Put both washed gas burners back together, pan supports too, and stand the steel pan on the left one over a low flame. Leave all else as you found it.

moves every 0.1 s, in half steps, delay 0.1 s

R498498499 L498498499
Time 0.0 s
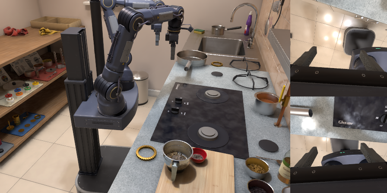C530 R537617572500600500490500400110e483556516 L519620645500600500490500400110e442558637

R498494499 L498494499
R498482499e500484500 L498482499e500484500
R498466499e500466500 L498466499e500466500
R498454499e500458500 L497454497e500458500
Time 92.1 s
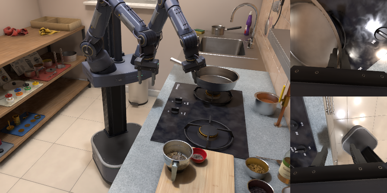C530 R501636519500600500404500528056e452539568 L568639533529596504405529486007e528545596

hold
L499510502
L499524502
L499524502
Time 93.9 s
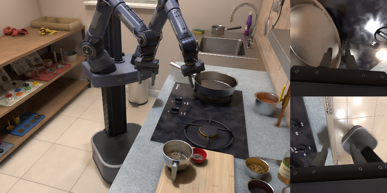C530 R501636519500600500404500528056e452539568 L566643533528596504405529486032e528546595

R521506501 L503434536488502503500
R546512501 L517442560481506505500
R570516501 L527450576475508506500
R588522499 L531462583473506507500
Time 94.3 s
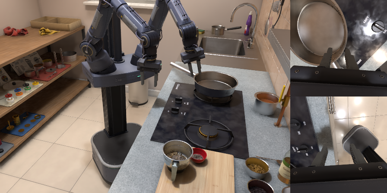C530 R506637519500600500404500528056e456541567 L567629541526596495404526486032e529537610

R598526499 L532476589473506507500
R595526500 L530490589471508509500
R572522499 L530498589471508509500
R551520500 L531502593471508507500
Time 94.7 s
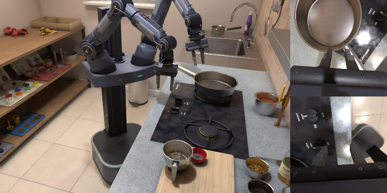C530 R526643518500600500404500528056e471552564 L574624559520594473402517487032e534531638

R543520500 L525510586471508509500
R545522499 L523520579473508509500
R541524498 L524532572477506506500
R529524499500500500500 L523542569481506505500
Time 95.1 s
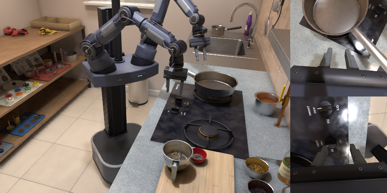C530 R538648518500600500404500528056e479562562 L581626578511587452401507490032e534531657

R518522500 L520550563483506504500
R508524500 L518558557484506504500
R500526502 L515552546486504503500
R498526500 L512540534488502503500
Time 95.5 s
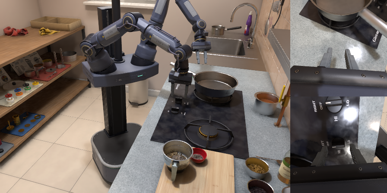C530 R543653518500600500404499528056e483568561 L586637592506580441400502493032e537532653

R498520500 L505524521492502500500
hold
R496500501 L496500501
R496498501 L498498500
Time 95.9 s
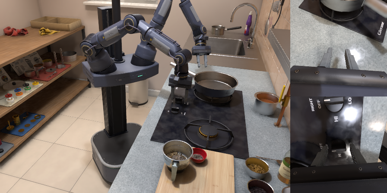C530 R543658518500600500404500528056e484570561 L588644597504576436400500494032e543534648

hold
R498498500500500500460
R498498500500500500460
R496498501500500500460
hold
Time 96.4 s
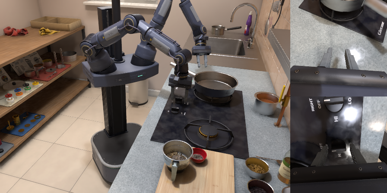C530 R543658518500600500404500528056e484570561 L588644597504577436400500494032e543534648

R498498500
R498498500500500500460
R496498501500500500490
R496498501500500500490
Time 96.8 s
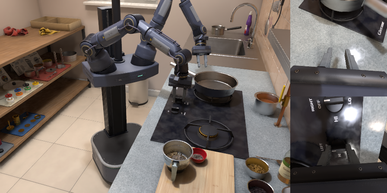C530 R543658518500600500404500528037e484570561 L588644597504577436400500494032e543534648

R496498501500488500490
R498498500500464500500
R498498500500440500500
R498498500500418500500
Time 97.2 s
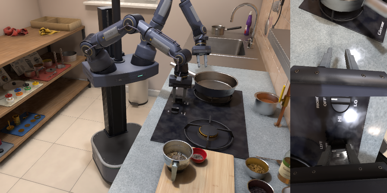C530 R543658518500600500401500511037e483570560 L588644597504577436400500494032e543534648

R498498500500402500500
R498498500500398500500
R498498500500398500500
R498498500500400500500
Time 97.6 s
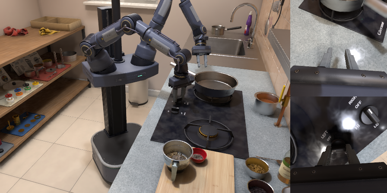C530 R543658518500600500418499442037e481570557 L588644597504577436400500494032e543534648

R498498500500398500500
R499498502500398500500
R500498502500400500500
R500498502500398500500
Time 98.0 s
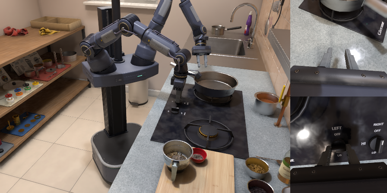C530 R542658517500600499481499402037e478570553 L588644597504577436400500494032e543534648

R500498502502400500500
R499498504502400500500
R499498504502400500500
R499498504502400500500
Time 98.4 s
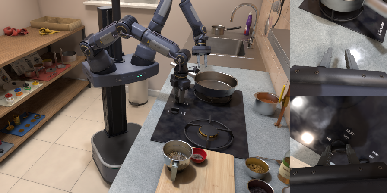C530 R543658517500600499554500416037e476571549 L588644597504577436400500494032e543534648

R499498504502406500500
R499498504502422500500
R499498504502446500519
R499498504502476500500
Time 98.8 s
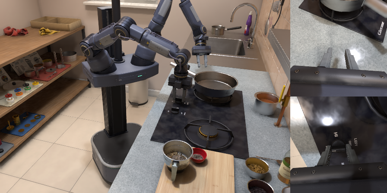C530 R543658517500600499594500465037e474572545 L588644597504577436400500494032e543534648

hold
hold
hold
R497500503
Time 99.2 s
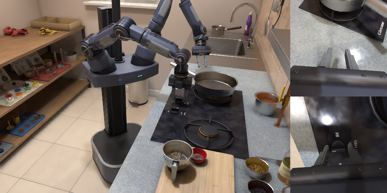C530 R543657518500600500596500471054e474573545 L588644597504577436400500494032e543534648

hold
R496500501500500500500
hold
hold
R498480500 L496498501500500500540
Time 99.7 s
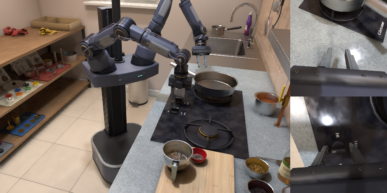C530 R543658518500600500596500471056e474573545 L588644597504577436400500494032e543534648

R496460501500500500534 L496498501500500500540
R493446496 L498498500500500500540
R489438488 L498498500500500500540
R484434475 L498498500500500500534
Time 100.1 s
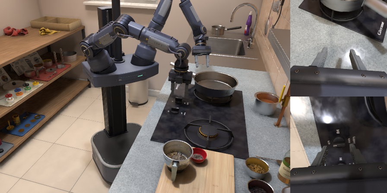C530 R542649517500600500596500471061e472570545 L588644597504577436400500494063e543534648

R477428464
R476434463
R480444470
R485456479
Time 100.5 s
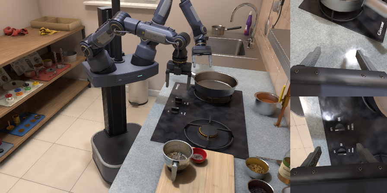C530 R538635510500600500596500471090e469566545 L588644597504577436400500494090e543534648

R488470484
R492484492
hold
hold
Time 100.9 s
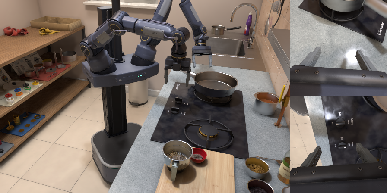C530 R537629507500600500596500471090e468566544 L588644597504577436400500494090e543534648

hold
hold
L496498501
L494498499
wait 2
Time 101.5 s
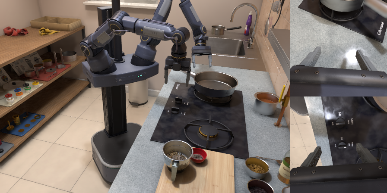C530 R537629507500600500596500471090e468566544 L588644597504577436400500494090e543534648

hold
hold
hold
hold
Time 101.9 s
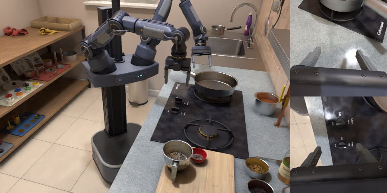C530 R537629507500600500596500471090e468566544 L588644597504577436400500494090e543534648

hold
hold
hold
hold
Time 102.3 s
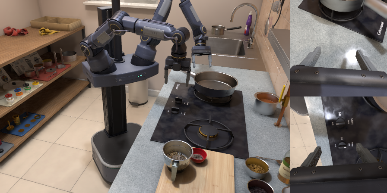C530 R537629507500600500596500471090e468566544 L588644597504577436400500494090e543534648

done
